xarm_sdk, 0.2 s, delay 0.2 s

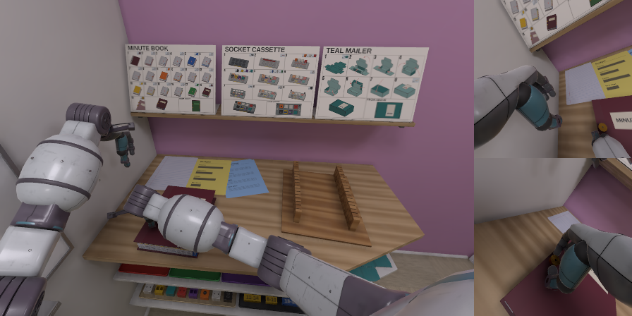R 795 12 53, 6 -2 -100, 98 -19 6, 15, tips 24 33 133, 26 83 135, 9 55 92. L 922 41 282, 6 -2 -100, -98 20 -6, 52, tips 21 -22 153, 30 -94 154, 6 -94 154. Base. Head -26 34. Camera 122 -39 737, 75 -36 -56, -44 -90 0
right.set_servo_cartesian([795.0, 11.6, 53.3, 176.4, 0.4, 78.8])
right.set_gripper_position(111)
right.move_thumb(24.4, 33.1, 133.4)
right.move_index(25.6, 83.2, 135.4)
right.move_middle(8.8, 54.7, 92.4)
left.set_servo_cartesian([921.6, 41.3, 282.0, -176.7, -0.4, -101.4])
left.set_gripper_position(370)
left.move_thumb(21.4, -22.1, 153.2)
left.move_index(29.7, -94.0, 154.3)
left.move_middle(5.5, -94.5, 154.0)
base.move(0.0, 0.0, 0.0)
head.move(-25.9, 34.0)

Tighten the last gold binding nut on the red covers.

right.set_servo_cartesian([796.9, 12.0, 54.3, 176.3, -0.1, 104.3])
right.set_gripper_position(107)
right.move_thumb(24.4, 33.1, 133.5)
right.move_index(25.2, 83.0, 134.6)
right.move_middle(8.8, 54.5, 91.7)
left.set_servo_cartesian([921.7, 41.4, 282.3, -176.7, -0.3, -101.4])
left.set_gripper_position(372)
left.move_thumb(21.2, -22.1, 153.1)
left.move_middle(5.8, -94.1, 154.5)
base.move(0.1, 0.1, 0.0)
